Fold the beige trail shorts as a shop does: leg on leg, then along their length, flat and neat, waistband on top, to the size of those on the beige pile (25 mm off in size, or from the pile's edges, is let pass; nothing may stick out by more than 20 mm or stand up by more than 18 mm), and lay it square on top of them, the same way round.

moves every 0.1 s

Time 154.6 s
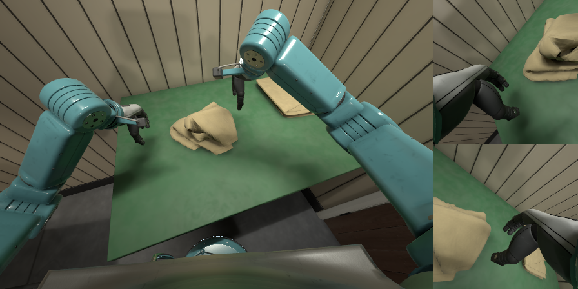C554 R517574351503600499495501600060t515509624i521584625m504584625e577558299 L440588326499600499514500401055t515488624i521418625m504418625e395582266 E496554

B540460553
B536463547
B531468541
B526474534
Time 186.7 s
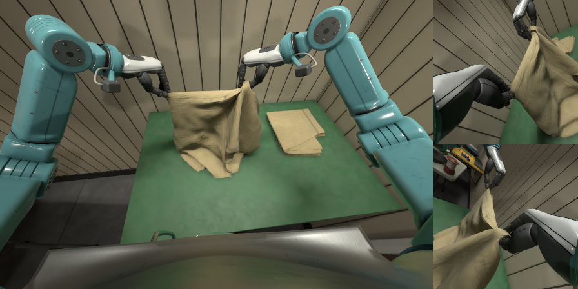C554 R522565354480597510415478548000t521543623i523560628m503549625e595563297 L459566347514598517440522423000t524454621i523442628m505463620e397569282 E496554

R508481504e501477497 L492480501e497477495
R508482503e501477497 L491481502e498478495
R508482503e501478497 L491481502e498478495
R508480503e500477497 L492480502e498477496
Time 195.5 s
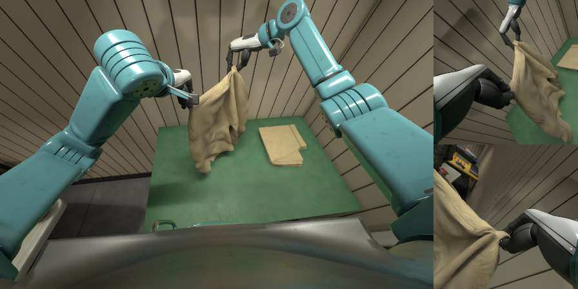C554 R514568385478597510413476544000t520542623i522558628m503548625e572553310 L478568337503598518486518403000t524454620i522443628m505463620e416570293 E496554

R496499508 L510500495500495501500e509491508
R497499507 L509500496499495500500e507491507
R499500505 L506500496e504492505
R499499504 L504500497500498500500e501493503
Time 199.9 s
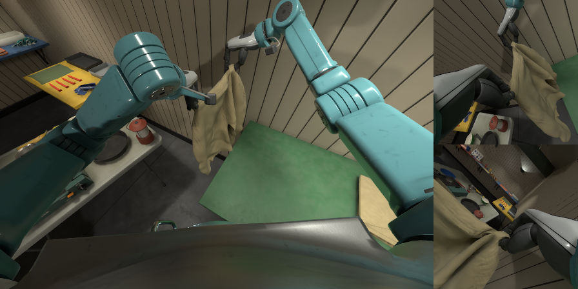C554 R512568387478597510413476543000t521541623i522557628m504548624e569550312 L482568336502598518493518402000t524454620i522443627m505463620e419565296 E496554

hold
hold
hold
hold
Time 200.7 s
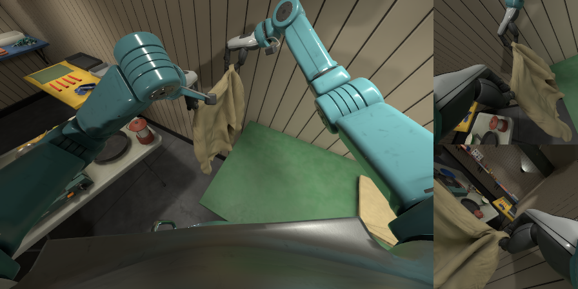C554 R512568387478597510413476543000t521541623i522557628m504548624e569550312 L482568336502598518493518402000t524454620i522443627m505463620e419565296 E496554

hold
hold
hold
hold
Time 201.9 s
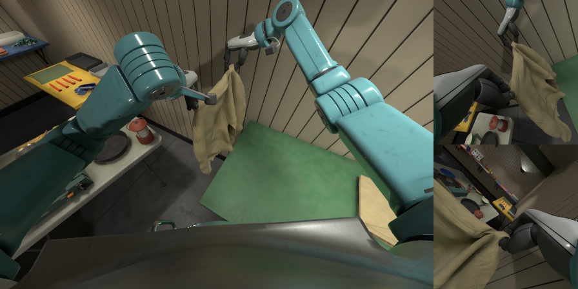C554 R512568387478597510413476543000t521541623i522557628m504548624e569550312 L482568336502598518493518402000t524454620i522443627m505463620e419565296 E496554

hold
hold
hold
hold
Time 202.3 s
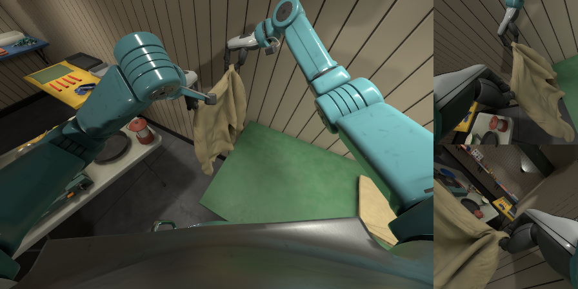C554 R512568387478597510413476543000t521541623i522557628m504548624e569550312 L482568336502598518493518402000t524454620i522443627m505463620e419565296 E496554

R497503503500501500500 L496504501
R493507504 L492508503
R491510505501502501500 L490510504501500500500
R491510506 L490510505
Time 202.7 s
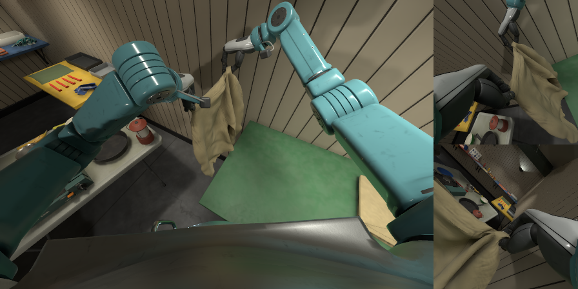C554 R510572388477597511414475545000t521541623i522557628m504548624e567551312 L479571337502598519493519402000t524454620i522443627m505463620e416567295 E496554

R491509505501502501500 L491510504501501500500
R491509505501502500500 L491509504
R491509505501502500500 L491510504501500500500
R491509506501502501500 L491510505
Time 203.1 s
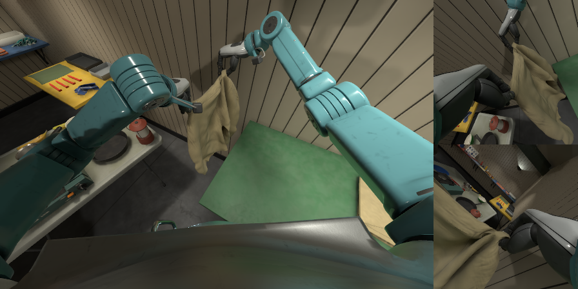C554 R506575390477597512416474547000t521541623i522557628m503548624e564552312 L475575339502598520493520402000t524454620i522443627m505463620e411570292 E496554

R491510506501502501500 L491510505501500501500
R492509505501502500500 L492509505
R495506503 L494506502
hold
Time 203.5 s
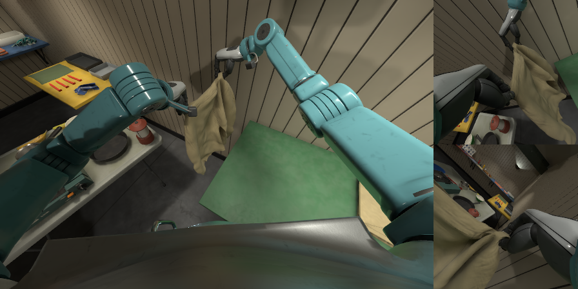C554 R503578392477596513417473549000t521541623i522557628m503548624e561553311 L472578341501598521493521402000t524454620i522443627m505463620e408571289 E496554

R500500501500500500500
L501500500
hold
hold
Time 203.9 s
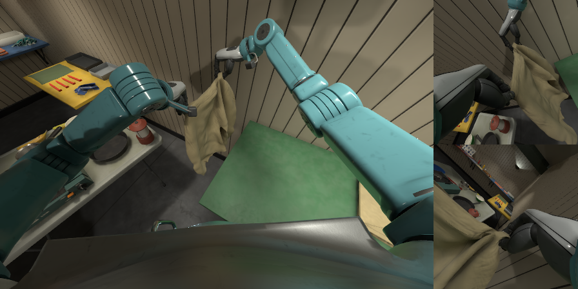C554 R503578392476596513417473549000t521541623i522557628m503548624e561553312 L472578341501598521493521402000t524454620i522443627m505463620e408571289 E496554

hold
hold
R500501500 L500502499
R500505501e499506500 L500506500e502509499
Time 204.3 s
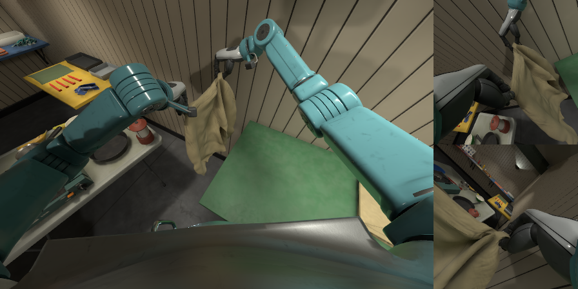C554 R503579392476596513417473549000t521541623i522557628m503548624e561553312 L472578341501598521493521403000t524454620i522443627m505463620e408571289 E496554

R500510501e498512500 L501511500e504517499
R500516501e498519500 L501515500e505523499
R501519501e498522501 L501519500e505527499
R501524500e498526501 L500524499e505531498
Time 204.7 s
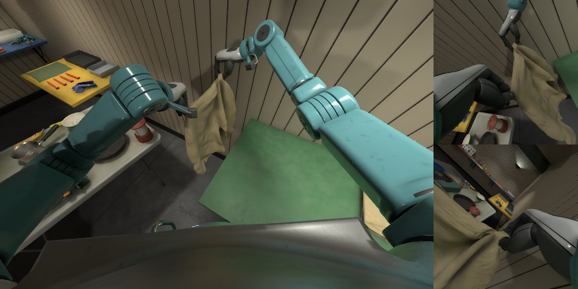C554 R503579391476596513417473549000t521541623i522557628m503548624e560553311 L472579341501598521493521402000t524454620i522443627m505463620e410573288 E496554

R500527500500500500500e498528500 L500527499e504532496
R499524501e499525501 L500525499e503529498
R500523501e499524501 L501523500e503527499
R500519501e500523501 L501520500e503525500
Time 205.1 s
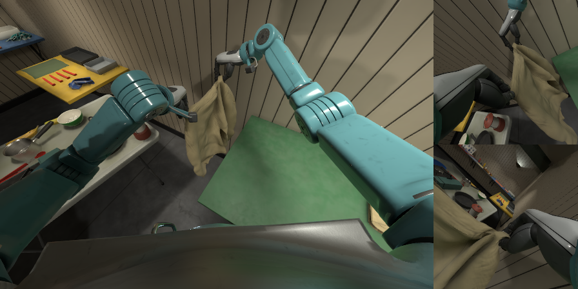C554 R503581390476596513417473549000t520541623i522557628m503548624e560556310 L472581339501598521493521403000t524454620i522443627m505463620e411577286 E496554

R500518500e500522502 L500518500e503523501
R500517500e501522502 L500518499e503523502
R500520500e500523502 L500521499e503525501
R500520501e500523502 L501521500e503525501
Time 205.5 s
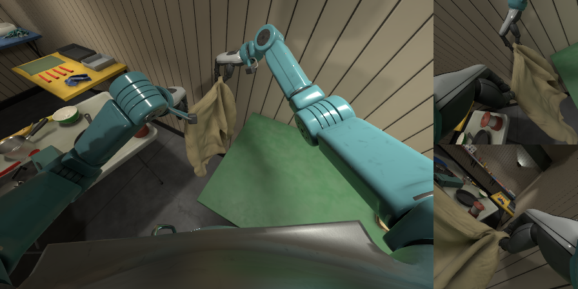C554 R503581389476596513417473549000t520541623i522557628m503548624e560558309 L472581338501598521493521402000t524454620i522443627m505463620e412578285 E496554

R500519501e500523502 L501519500e503524502
R500520501e501524502 L501520499e503524502
R500520500e501524502 L500521499e503525502
R500521500e501525502 L500521500e503526501
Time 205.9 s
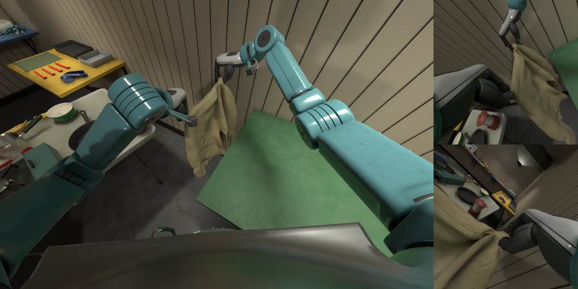C554 R503581387476596513417473549000t520541623i522557628m503548624e561559308 L472580336501598521493521403000t524454620i522443627m505463620e414580283 E496554

R500520501e501524503 L500520500e503524502
R501521501e501524503 L501520499e503525502
R501520501e501524503 L501520499e503525502
R500520500e501525503 L501521499e503525502
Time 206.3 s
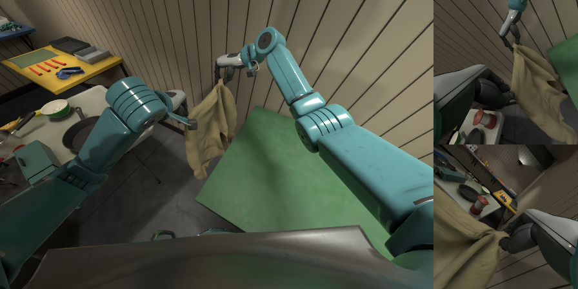C554 R503581385476596513417473549000t521541623i522557628m503548624e561561307 L473580334501598521493521403000t524454620i522443627m505463620e415582282 E496554

R500519500e501524503 L500520500e504525503
R501519501e501524503 L500520500e504525502
R501519501e501524503 L500519499e504525502
R500519500e502524503 L501519499e504525503
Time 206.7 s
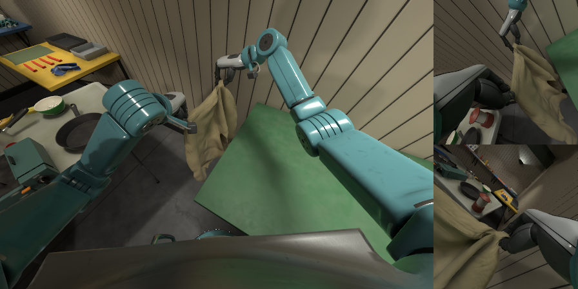C554 R503581382476596513417473549000t520541623i522557628m503548624e562564305 L473580332501598521493521403000t524454620i522443627m505463620e417584280 E496554

R500519500e502524504 L501520499e505526503
R500517500e502524504 L500518499e506526504
R500513500e501522505 L500514499e508524506
R500507500e500515504 L501508499500501500500e508518505
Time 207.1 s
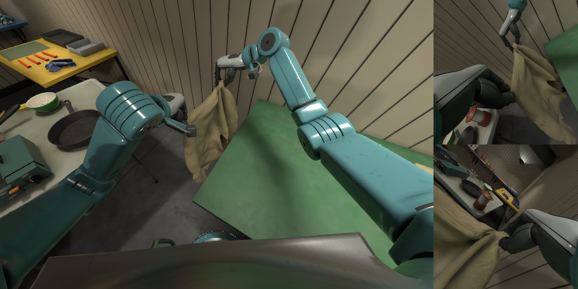C554 R503579379476596513417473549000t520541623i522557628m503548624e564565304 L473578328502598521493521403000t524454620i522443627m505463620e419586279 E496554

L501503499e507510501
hold
hold
hold
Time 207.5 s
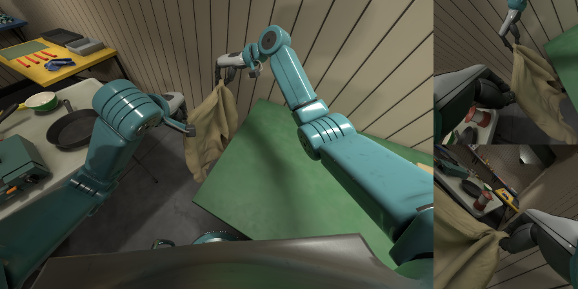C554 R503578379476596513417473549000t520541623i522557628m503548624e564566304 L473578328502598521493521403000t524454620i522443627m505463620e421587279 E496554

hold
hold
hold
hold
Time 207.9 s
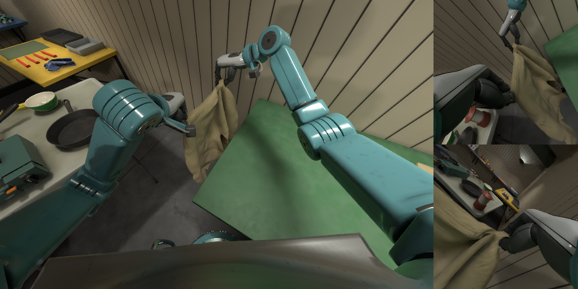C554 R503578379476596513417473549000t520541623i522557628m503548624e564566304 L473578328502598521493521403000t524454620i522443627m505463620e421587279 E496554

hold
hold
hold
hold
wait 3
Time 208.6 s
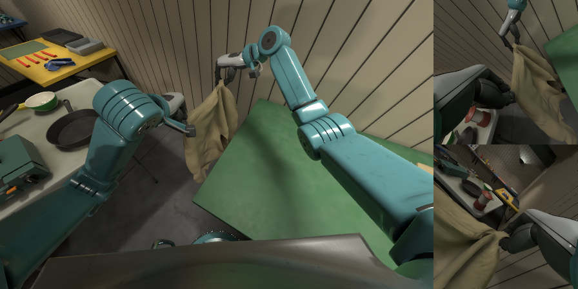C554 R503578379476596513417473549000t520541623i522557628m503548624e564566304 L473578328502598521493521403000t524454620i522443627m505463620e421587279 E496554

Le494495503
Le487489506
R501502500 L501502499e486488506
R505510498 L505510497e493497500
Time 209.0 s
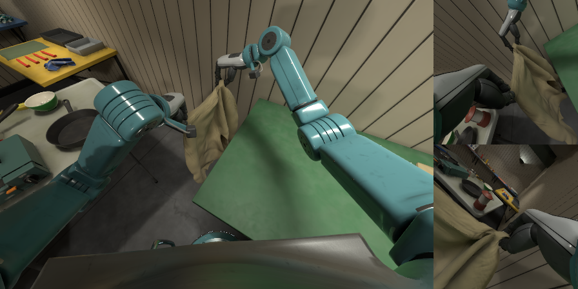C554 R504579379476596513417473549000t520541623i522557628m503548624e564567304 L473578328502598521493521403000t524454620i522443627m505463620e417584281 E496554

R509518496500499499500 L509518495499500500500e499506494
R511522494 L511522493
R512521494500499499500 L512523493
R512521494 L513522492499500500500
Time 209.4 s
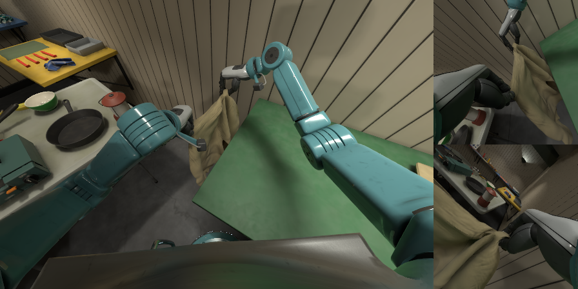C554 R508588376477597512416474548000t521541623i522557628m503548624e567572301 L478587325502598521493521402000t524454620i522443627m505463620e417587277 E496554

R513521494500499499500 L513521492
R513520493 L514521492
R513519493499499499500 L514520492499501501500
R514519492499498499500 L514519491
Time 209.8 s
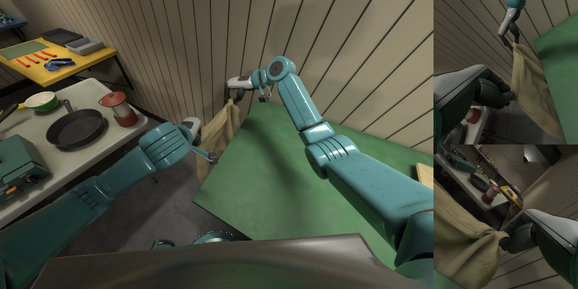C554 R514596373478597512415475547000t521541623i522557628m504548624e571577297 L483596322501598519493519402000t524454620i522443627m505463620e420591274 E496554

R514519492 L515519491498500500500
R515517492 L515518491
R515516492500499499500 L515517491
R516516492 L516516491
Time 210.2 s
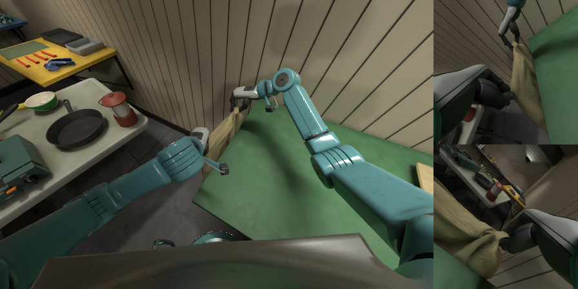C554 R520603369479597511415476546000t521541623i522557628m504548624e576582292 L489603319501598518493518402000t524454620i522443627m505463620e424595271 E496554

R516515491499499498500 L517516490499501500500
R517515491499499498500 L518516490
R517515491 L518516489499500501500e512504497
R518514490499499499500 L518515489499500501500
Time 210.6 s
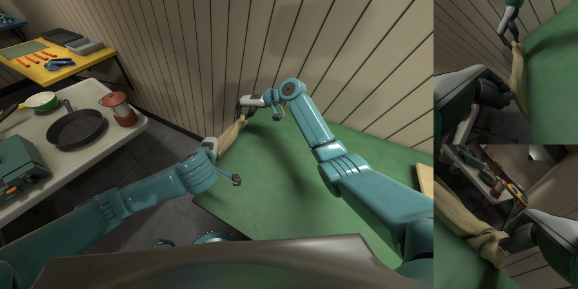C554 R527610365480598510414478546000t521541623i522557628m504548624e581585288 L496609315501599517493517402000t524454620i522443627m505463620e428597269 E496554

R518513490499498498500 L519514489
R519513490 L520513488499501500500
R520513489499499498500 L520513488
R521512489 L521513487499500500500
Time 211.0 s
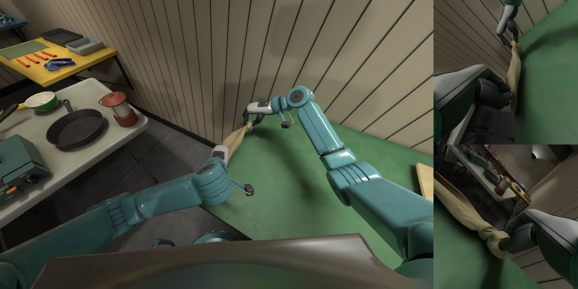C554 R535615360483598508413481545000t521541623i522557628m504548624e586587283 L504615310501599516493516402000t524454620i522443627m505463620e434599267 E496554

R520511489499499498500 L522512487499500500500
R521511488 L522511487498501500500e520506490
R520509489499499499500 L520510488e518505491
R513506493499499499500 L513506492
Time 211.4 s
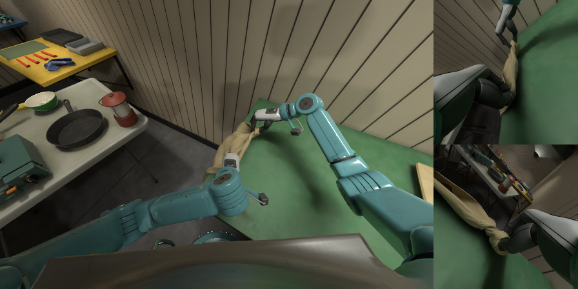C554 R543619356484598507412483544000t521541623i522557628m504548624e592589278 L512619305501599514493514401000t524454620i522443627m505463620e442601264 E496554

hold
L501501498
hold
hold
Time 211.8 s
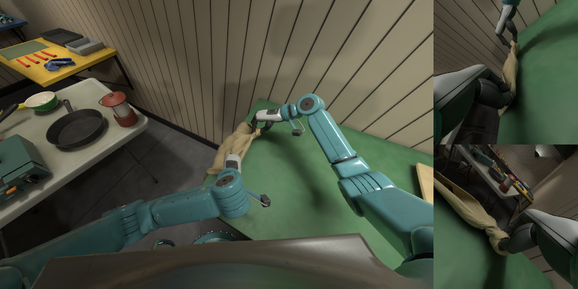C554 R543619355484599507412483544000t521541623i522557628m504548624e592589277 L513619305501599514493514401000t524454620i522443627m505463620e443602263 E496554

R501500501
hold
B499498500
B495492500
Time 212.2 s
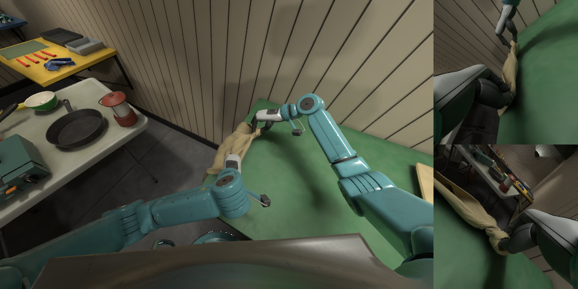C554 R543619355485599507412483544000t521541623i522557628m504548624e592589277 L513619305501599514493514401000t524454620i522443627m505463620e443602263 E496554

B490485500
B484477499
B479470499
B476464500
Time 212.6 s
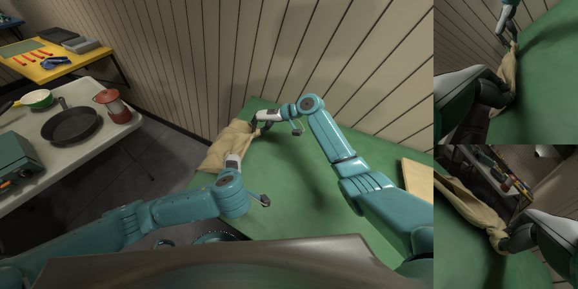C554 R543619355485599507412483544000t521541623i522557628m504548624e590589278 L513619305501599514493514401000t524454620i522443627m505463620e441602264 E496554

B472458500
B469453499
B466450499
B464447499
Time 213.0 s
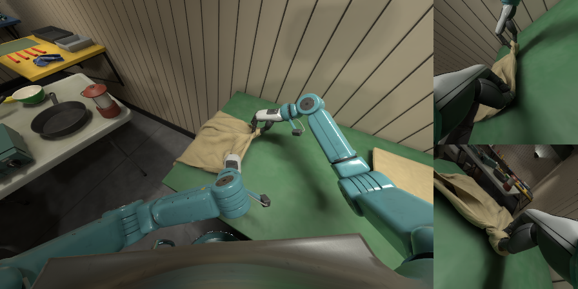C554 R543619355485599507412483544000t521541623i522557628m504548624e589589279 L513619305501599514493514401000t524454620i522443627m505463620e440602265 E496554

B463445499
B463444500
B463444500
B464446499
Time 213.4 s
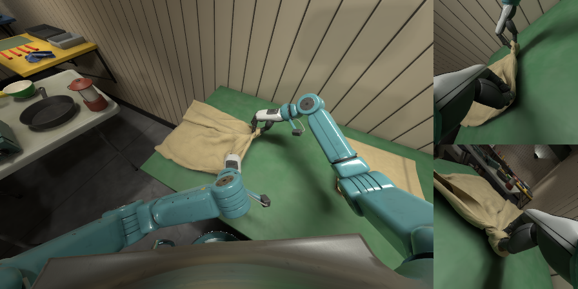C554 R543619355485599507412483544000t521541623i522557628m504548624e589589279 L513619305501599514493514401000t524454620i522443627m505463620e439602265 E496554

B465448499
B467451499
B470455499
B473461500
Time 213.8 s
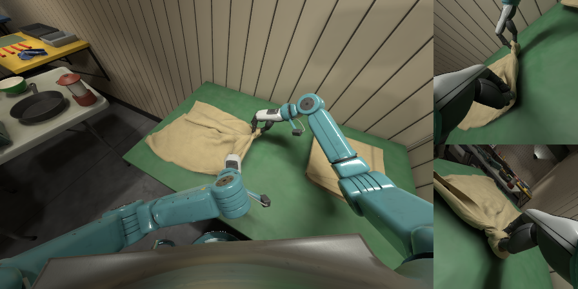C554 R543619355484599507412483544000t521541623i522557628m504548624e590589279 L513619305501599514493514401000t524454620i522443627m505463620e440602265 E496554

B477466500
B482472500
B486480500
B491487500
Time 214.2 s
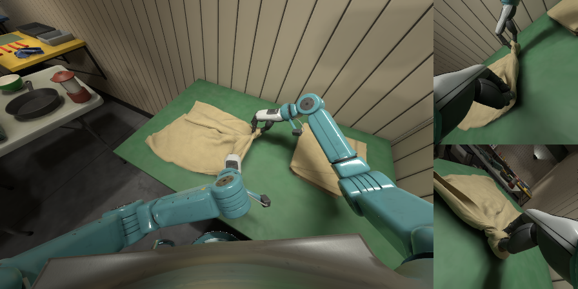C554 R543619355484599507412483544000t521541623i522557628m504548624e591589278 L513619305501599514493514401000t524454620i522443627m505463620e441602264 E496554

B496494499
hold
hold
hold
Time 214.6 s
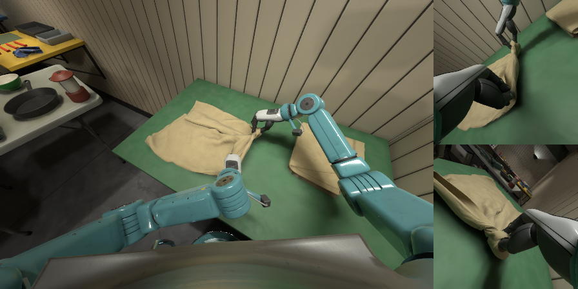C554 R544619355485599507412483544000t521541623i522557628m504548624e592589277 L513619305501599514493514401000t524454620i522443627m505463620e443602263 E496554

hold
hold
hold
R503502498501499502500 L501503500500500503500
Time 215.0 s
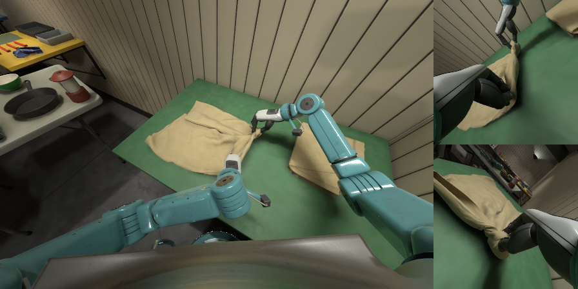C554 R543619355484599507412483544000t521541623i522557628m504548624e592589277 L513619305501599514493514401000t524454620i522443627m505463620e443602263 E496554

R505505496502498505500 L502506500500499505500
R507507495502498506500 L504507499499499506500e509497505
R507506495502498506500 L504507499499499506500e508495508
R507506496503499506500 L503507500499499506500e507494509
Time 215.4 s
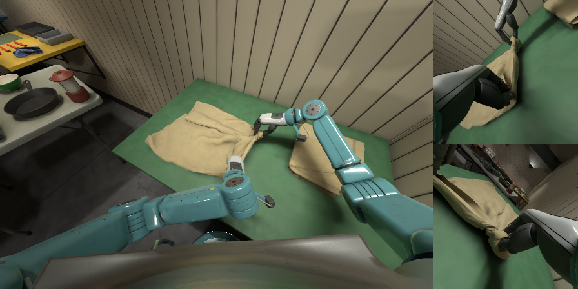C554 R546621353476597510412474541000t521541623i522557628m504548624e594590274 L514622305492599513494513401000t524454620i522443627m505463620e446600265 E496554

R507506496503499505500 L503507500499499506500e507494508
R507506495502498505500 L503508500499500506500e508494508
R507506495502498506500 L502507500499500506500e508494508
R507506495502498506500 L502507500499499506500e509494507
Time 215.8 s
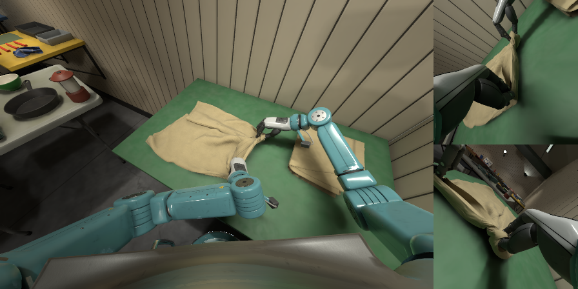C554 R549624352468594513414465538000t521541623i522557628m504548624e595592270 L515625305483598512493511401000t524454620i522443627m505463620e449598269 E496554

R506506495503498505500 L503507500500499506500e509494506
R506507495503498505500 L503508500500499506500e510495504
R507507495502498506500 L503507500499499506500
R507506495502498506500 L502507500499499506500
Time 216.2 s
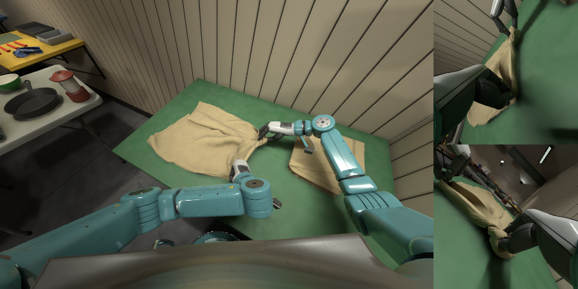C554 R551627350460590515416457534000t521541623i522557628m504548624e595594267 L515628305474596511494510401000t524454620i522443627m505463620e453596270 E496554

R506505496502498505500 L502507500499499506500
R503504497501499503500 L501505500
L501501500500500501500
hold
L500500500
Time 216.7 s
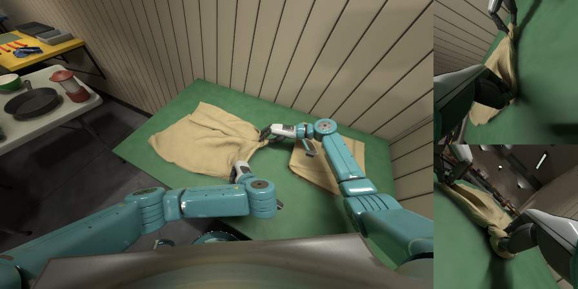C554 R552628349456588516418453532000t521541623i522557628m504548624e594595266 L516630305470595511494509401000t524454620i522443627m505463620e456595270 E496554

hold
Ri496470486m501491495
Rt497515493i498481492m501501498
Rt495492500i499505499m500519501
Rt495475501i499518499m501526502
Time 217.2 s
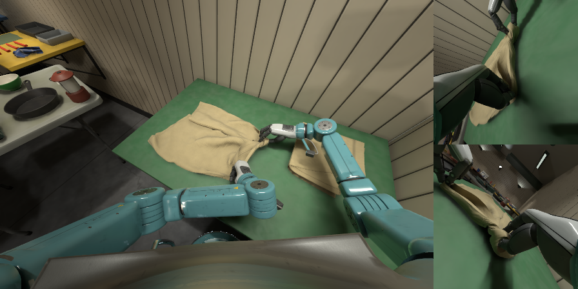C554 R552628349456588516418453532004t518539623i522558627m503557624e594595266 L516630305470595511494509401000t524454620i522443627m505463620e456595270 E496554

Rt495472501i499523498m501524501
Rt497477501i499521498m501517500
Rt499490501i499509499m501510500
Rt500498500m500505500
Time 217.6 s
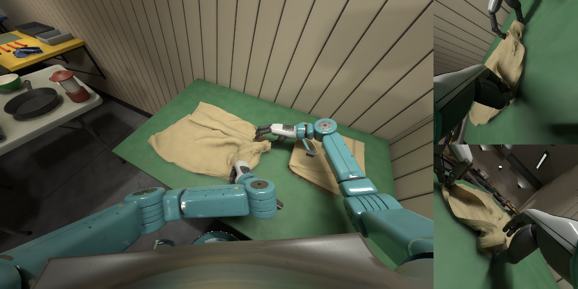C554 R552628349456588516418453532051t515513625i521580625m504579625e594595266 L516630305470595511494509401000t524454620i522443627m505463620e456595270 E496554

hold
Ri500499500
hold
R502498501
R503495501
R504492501499502498500
